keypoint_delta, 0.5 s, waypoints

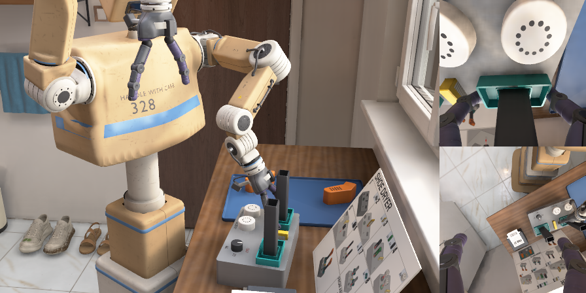R -122 263 981, 0 100 0, 64 0 77, 126, tips 0 -74 146, 0 74 147. L 160 695 1203, 46 88 -12, 27 0 96, 86, tips 0 54 146, 0 -49 146. Base. Camera 1626, 0 38 93, 100 1 0

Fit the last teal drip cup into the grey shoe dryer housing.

R500500500 L500500500506500521494500479t500509500i500488500 B500500500
